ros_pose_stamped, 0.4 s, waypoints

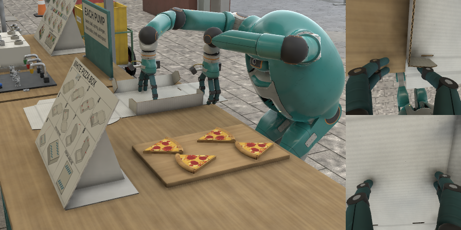R 636 -43 16, 1 0 -100, -5 -100 0, 126, tips 0 -76 145, 12 74 147, -12 74 146. L 476 144 41, 0 -16 -99, -3 -99 16, 59, tips 0 38 146, 12 -38 147, -12 -38 147. Base. Camera 1320 1634 647, -40 -84 -37, -90 43 0
right_pose: {position: {x: 0.6363, y: -0.0427, z: 0.0160}, orientation: {x: 1.000, y: -0.023, z: 0.007, w: 0.002}}
right_gripper: {position: 0.1261}
right_thumb: {thumb_x: 0.0000, thumb_y: -0.0756, thumb_z: 0.1451}
right_index: {index_x: 0.0115, index_y: 0.0742, index_z: 0.1467}
right_middle: {middle_x: -0.0115, middle_y: 0.0743, middle_z: 0.1461}
left_pose: {position: {x: 0.4759, y: 0.1441, z: 0.0411}, orientation: {x: 0.997, y: -0.017, z: 0.001, w: 0.078}}
left_gripper: {position: 0.0591}
left_thumb: {thumb_x: 0.0000, thumb_y: 0.0383, thumb_z: 0.1458}
left_index: {index_x: 0.0115, index_y: -0.0380, index_z: 0.1467}
left_middle: {middle_x: -0.0115, middle_y: -0.0378, middle_z: 0.1470}
base: {forward: 0.0000, left: 0.0000, turn_left: 0.000}

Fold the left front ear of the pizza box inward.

right_pose: {position: {x: 0.6363, y: -0.0428, z: 0.0058}, orientation: {x: 1.000, y: -0.023, z: 0.004, w: -0.003}}
right_gripper: {position: 0.1181}
right_thumb: {thumb_x: 0.0000, thumb_y: -0.0735, thumb_z: 0.1463}
right_index: {index_x: 0.0115, index_y: 0.0684, index_z: 0.1493}
right_middle: {middle_x: -0.0115, middle_y: 0.0668, middle_z: 0.1487}
left_pose: {position: {x: 0.5233, y: 0.1501, z: 0.0407}, orientation: {x: 1.000, y: -0.017, z: 0.003, w: 0.005}}
left_gripper: {position: 0.0599}
left_thumb: {thumb_x: 0.0000, thumb_y: 0.0391, thumb_z: 0.1460}
left_index: {index_x: 0.0115, index_y: -0.0380, index_z: 0.1466}
left_middle: {middle_x: -0.0115, middle_y: -0.0383, middle_z: 0.1471}
base: {forward: 0.0001, left: 0.0000, turn_left: 0.000}
